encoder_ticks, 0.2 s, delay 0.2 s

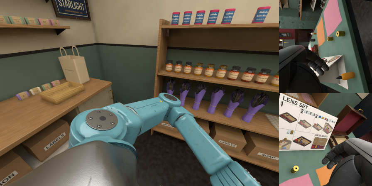R joints 99 97 -69 136 -100 84 -131, 358 -391 345, 1 -1 -100, 99 -17 1, 52, tips 15 13 124, 21 80 125, 4 80 125. L joints 76 33 -89 134 27 -63 5, 402 -3 202, 67 0 -74, 0 100 0, 56, tips 15 -11 125, 21 -82 125, 4 -82 125. Torso joints 373. Base. Head 70 30. Camera 78 86 614, 30 81 -50, 94 -34 0
3180,3148,1267,3594,911,3004,552,52,15,13,124,21,80,125,4,80,125,2908,2422,1038,3568,2357,1332,2104,56,15,-11,125,21,-82,125,4,-82,125,373,0,0,2048,2844,2390

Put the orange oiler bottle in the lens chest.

3180,3150,1268,3595,912,3004,551,52,15,13,124,21,80,125,4,80,125,2907,2421,1038,3569,2355,1330,2104,56,15,-11,124,21,-82,125,4,-82,125,373,37,50,2014,2844,2390
